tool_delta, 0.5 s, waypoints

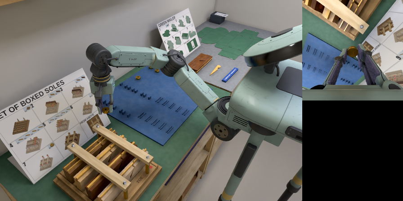R -168 642 717, 0 100 1, -100 0 4, 28. Base. Camera 831, 2 64 77, 100 -3 0

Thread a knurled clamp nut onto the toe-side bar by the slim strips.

R561525498499500485490
